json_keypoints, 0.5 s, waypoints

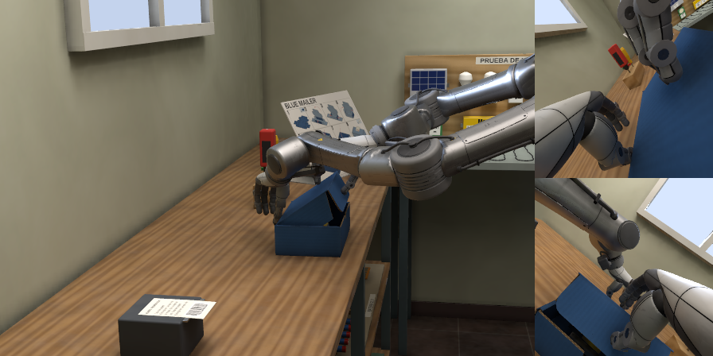R 656 -2 148, 41 7 -91, 90 15 42, 53, tips 13 14 134, 25 84 136, 7 84 135, -11 84 132. L 800 0 68, 12 -22 -97, -47 85 -25, 38, tips 14 -24 134, 25 -79 136, 6 -78 135, -11 -79 131. Base. Camera 440 1839 566, 19 -96 -21, -98 -19 -3
{"right": {"points": [606.1, -10.9, 257.0, 622.8, -7.7, 132.7, 688.4, 3.2, 163.3], "thumb": [12.7, 14.3, 133.8], "index": [25.1, 83.6, 135.7], "middle": [6.6, 83.8, 135.5], "ring": [-11.2, 84.2, 131.6]}, "left": {"points": [785.6, 26.0, 184.1, 786.7, 24.7, 60.6, 814.3, -24.6, 75.1], "thumb": [14.3, -24.1, 133.7], "index": [24.6, -78.7, 135.6], "middle": [6.4, -78.4, 135.4], "ring": [-11.2, -79.3, 131.2]}, "base": [0.0, 0.0, 0.000]}

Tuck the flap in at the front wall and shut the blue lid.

{"right": {"points": [610.9, -11.5, 237.2, 640.3, -6.4, 117.8, 688.4, 1.6, 142.5], "thumb": [13.7, 21.9, 133.4], "index": [25.3, 84.0, 135.7], "middle": [6.5, 83.9, 135.5], "ring": [-11.2, 84.3, 131.6]}, "left": {"points": [784.6, 25.2, 183.0, 785.1, 24.5, 59.2, 814.1, -26.7, 74.6], "thumb": [14.3, -22.1, 134.7], "index": [24.6, -78.8, 135.6], "ring": [-11.2, -79.6, 131.2]}, "base": [0.0, 0.1, 0.000]}
